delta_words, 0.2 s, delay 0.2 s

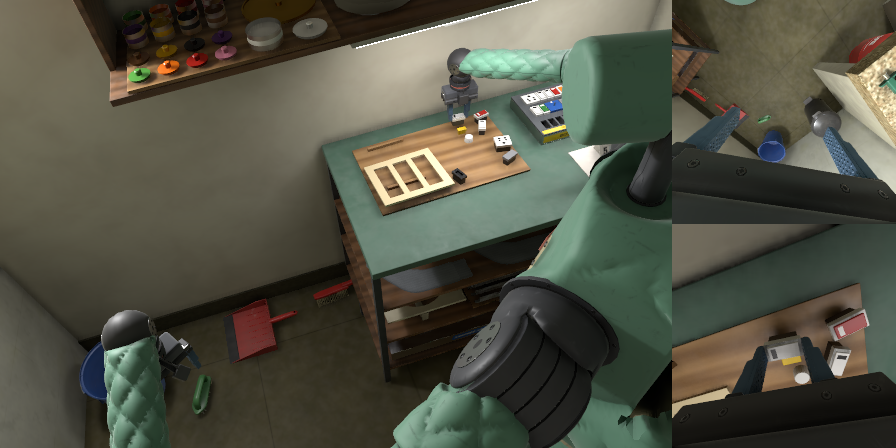R 273 1193 1455, 0 100 0, 98 0 18, 45. L -456 982 441, 0 100 0, -65 0 -76, 110. Base. Camera 2076, -9 76 64, 99 12 0

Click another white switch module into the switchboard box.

R right 69 up 57 away 4 cw 15 close 10 L near 1 tipaway 0 B500500500
